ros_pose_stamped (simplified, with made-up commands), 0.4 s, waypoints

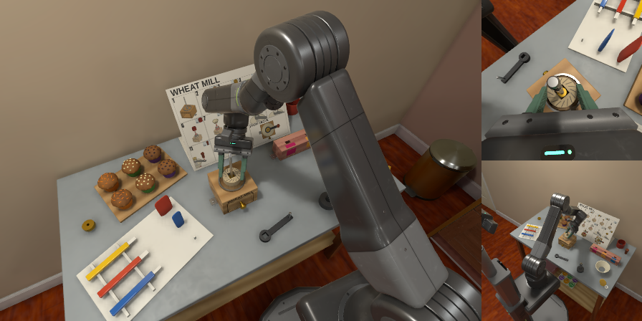R 552 144 112, -46 29 -84, 53 85 0, 57. Base. Camera 116 281 764, 58 -22 -79, -38 -93 -1
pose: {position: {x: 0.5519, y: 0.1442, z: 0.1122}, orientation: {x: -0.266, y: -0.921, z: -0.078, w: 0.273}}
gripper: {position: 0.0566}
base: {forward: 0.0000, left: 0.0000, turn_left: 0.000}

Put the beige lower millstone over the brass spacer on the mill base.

pose: {position: {x: 0.5517, y: 0.1438, z: 0.1027}, orientation: {x: -0.270, y: -0.920, z: -0.079, w: 0.273}}
gripper: {position: 0.0716}
